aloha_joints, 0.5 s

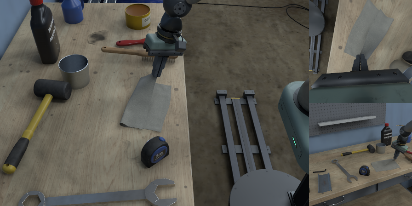R joints 47 27 45 113 -19 35 -107, 540 -63 970, 24 11 -96, 88 39 26, 2. Torso joints 518. Camera 533 699 1600, 1 -71 -71, -100 -2 0
[0.826, 0.474, 0.780, 1.980, -0.333, 0.603, -1.869, 0.02, 0.518]

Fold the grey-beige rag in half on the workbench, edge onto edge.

[1.006, 0.521, 0.882, 2.132, -0.345, 0.447, -2.115, 0.04, 0.518]
